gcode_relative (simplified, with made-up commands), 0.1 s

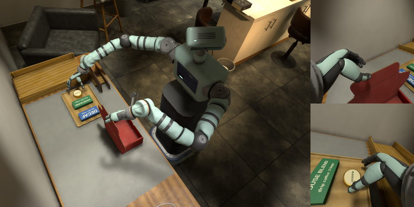R 662 -450 60, 21 46 -87, 91 -42 0, 78, tips 13 -6 105, 18 85 106, 3 85 105. L 622 33 310, 15 -53 -83, -99 0 -17, 29, tips 13 -19 105, 18 -60 106, 4 -60 105. Base. Camera 821 569 1210, -39 -45 -81, -83 56 9

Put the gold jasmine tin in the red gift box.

T1 G91 G1 X1.3 Y0.5 Z0.3 A0.0 B0.0 C0.0 S77.1
T2 G91 G1 X-0.1 Y1.1 Z-0.5 A0.0 B0.0 C0.0 S29.2
